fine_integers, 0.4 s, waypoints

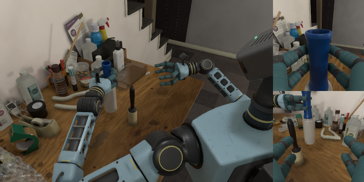R 540 69 1111, 15 98 -14, 99 -15 0, 88, tips 18 -52 131, 19 52 132, -19 52 131, -19 -52 131. L 527 319 1171, 91 -41 -4, -41 -91 -1, 30, tips 19 23 130, 19 -23 130, -19 -22 130, -19 23 130. Camera -204 383 1655, 75 -20 -63, -26 -97 0
53957,6924,111138,-14356,-12300,-12423,8767,1830,-5183,13077,1857,5203,13160,-1857,5188,13131,-1857,-5161,13069,52680,31892,117051,20327,-4410,19595,2971,1852,2295,13023,1857,-2296,13007,-1857,-2197,13005,-1857,2269,12996

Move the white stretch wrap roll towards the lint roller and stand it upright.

53886,6575,111380,-14324,-12302,-12409,8922,1834,-5202,13075,1857,5292,13130,-1857,5225,13126,-1857,-5250,13123,44556,40842,114699,19711,-5225,19211,1551,1859,1336,12772,1857,-719,12477,-1857,-663,12445,-1857,706,12479
